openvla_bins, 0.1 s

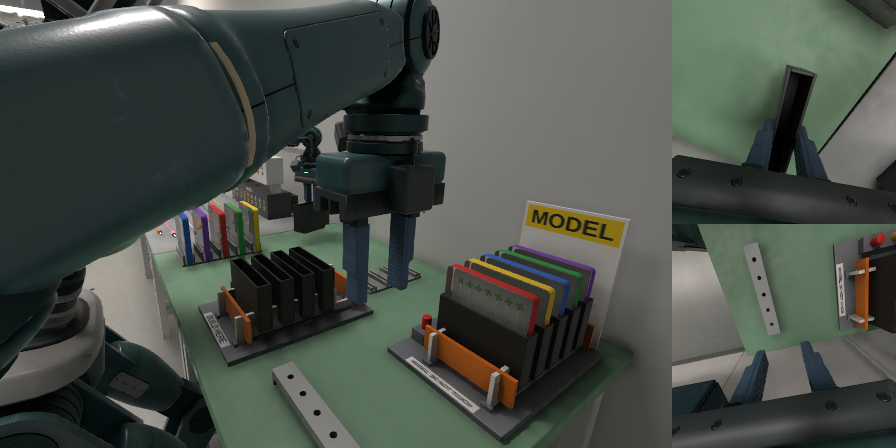R 40 55 324, -1 96 28, 83 -15 53, 40. L -74 -57 1061, -1 96 28, -75 -19 64, 24. Base. Camera 358, 1 -96 -28

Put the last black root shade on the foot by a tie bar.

128 128 128 128 128 128 93 130 128 113 128 117 124 0 128 128 128
